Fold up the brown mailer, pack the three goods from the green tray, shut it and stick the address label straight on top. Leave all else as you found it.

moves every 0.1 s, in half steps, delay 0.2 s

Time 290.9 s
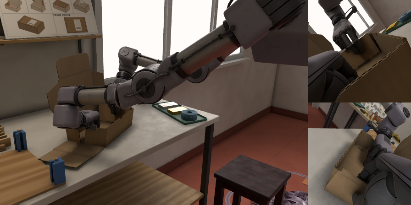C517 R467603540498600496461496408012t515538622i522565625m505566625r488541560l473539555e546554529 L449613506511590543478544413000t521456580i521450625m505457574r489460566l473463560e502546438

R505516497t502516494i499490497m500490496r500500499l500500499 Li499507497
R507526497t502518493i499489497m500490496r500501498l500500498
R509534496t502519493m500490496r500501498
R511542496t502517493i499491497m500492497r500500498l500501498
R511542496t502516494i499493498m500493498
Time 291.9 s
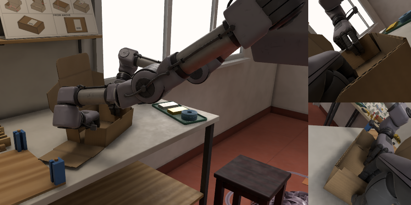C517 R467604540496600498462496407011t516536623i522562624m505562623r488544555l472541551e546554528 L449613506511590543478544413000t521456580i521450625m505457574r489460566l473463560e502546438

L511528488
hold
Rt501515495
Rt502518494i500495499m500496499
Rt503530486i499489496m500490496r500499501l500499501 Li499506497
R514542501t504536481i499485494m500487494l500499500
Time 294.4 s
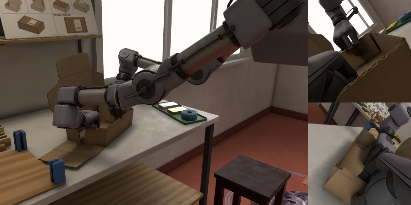C517 R466604539494600499462497407014t515533624i522562624m505563624r488543554l472541551e547555528 L449613506511590543478544413000t521456580i521450625m505457574r489460566l473463560e502546438

hold
Rt500508498i500500499m500501500r500500503
R518542504t500507498l500499501
R518544504i500501500m500501501r500499504
Rt500506499r500499505l500499502
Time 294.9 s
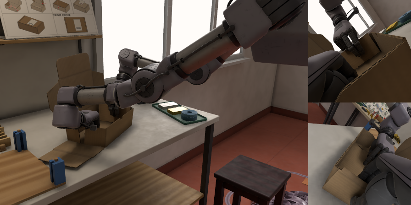C517 R466604539494600499462497408016t515532624i522563624m505564624r488543553l472540551e547555528 L449613506511590543478544413000t521456580i521450626m505457574r489460566l473463560e502545439

R518544504
R518546504r500499506
hold
Rl500499501
hold
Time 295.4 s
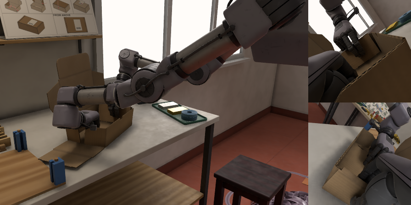C517 R466605539493600499462496408018t515531625i522565625m505565625r488542553l472539553e547555527 L449613506511590543478544413000t521456580i521450626m505457574r489460566l473463560e502545439

Rr500499507
hold
hold
hold
Rl500500501 Li499507497
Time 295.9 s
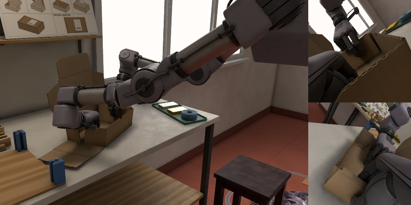C517 R466605539493600499462496408018t515532625i522565625m505565625r488542554l473538554e547555527 L449613506511590543478544413000t521456580i521450626m505457574r489460566l473463560e502545439

hold
hold
hold
hold
hold
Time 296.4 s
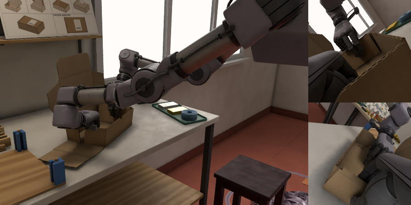C517 R466605539493600499462496408018t515532625i522565625m505565625r488542554l473538555e547555527 L449613506511590543478544413000t521456580i521450625m505457574r489460566l473463560e502545439

R520532500498502491500t500504499r500500504
R523520499501500494500t500501500i500499500m500500499r500500501
Rt500499500i500501500m500501500
R519518498t500498500
R523514499496502491500i500501500
R525508499496502489500t501498500i500501500m500501500
